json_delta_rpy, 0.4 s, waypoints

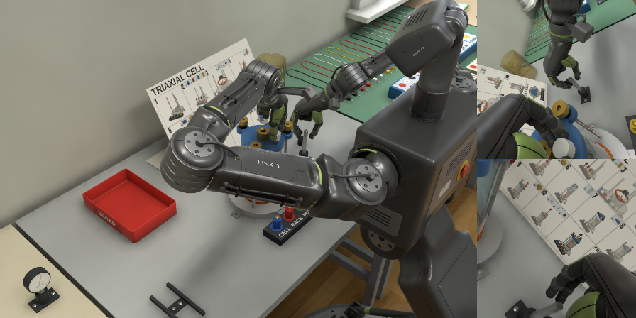R 387 -131 103, 0 0 -100, 94 34 0, 21, tips 15 29 124, 24 65 126, 7 65 125, -10 40 66, -22 39 59. L 340 77 238, -1 3 -100, -42 91 3, 16, tips 16 -30 125, 24 -62 126, 6 -60 125, -10 -43 56, -22 -42 51. Base. Camera -288 909 965, 53 -59 -62, -74 -67 1

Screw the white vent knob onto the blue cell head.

{"right": {"position": {"x": 0.4, "y": -0.5, "z": -0.3}, "thumb": {"thumb_x": 0.3, "thumb_y": -0.2, "thumb_z": -0.3}, "index": {"index_x": 0.0, "index_y": 0.2, "index_z": -0.3}, "middle": {"middle_x": 0.0, "middle_y": 0.3, "middle_z": -0.2}, "ring": {"ring_x": -0.1, "ring_y": 0.2, "ring_z": 0.2}, "little": {"little_x": 0.3, "little_y": 0.1, "little_z": 0.6}}, "left": {"position": {"x": 0.9, "y": -1.3, "z": -1.9}, "rotation": {"roll": -0.2, "pitch": 0.8, "yaw": -46.2}, "grip": 0.02, "thumb": {"thumb_x": 1.9, "thumb_y": -21.1, "thumb_z": -7.8}, "index": {"index_x": -2.1, "index_y": 11.4, "index_z": -3.5}, "middle": {"middle_x": 0.0, "middle_y": 6.0, "middle_z": -2.0}, "ring": {"ring_x": -0.4, "ring_y": 0.4, "ring_z": 0.2}, "little": {"little_x": 0.7, "little_y": 0.7, "little_z": 0.5}}}
